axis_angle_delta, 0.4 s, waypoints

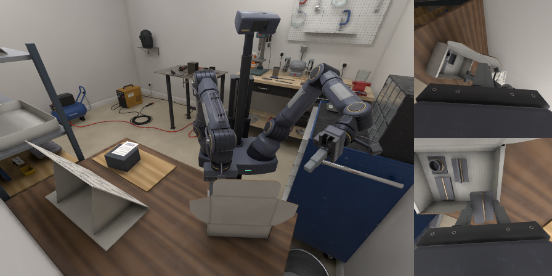R 512 -105 112, -1 0 -100, 12 -99 0, 44. L 557 150 289, 53 -69 -50, 30 -40 87, 0. Base. Camera 986 -113 640, -84 -7 -53, -9 100 1

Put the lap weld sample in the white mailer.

right position: 1.0 2.0 -7.0; rotation: 0.27 -0.29 -0.92 1.2; gripper: 3.1
left position: 0.0 0.0 0.0; rotation: 0.82 -0.03 -0.57 0.1; gripper: 0.0
base: 0.0 0.0 0.0
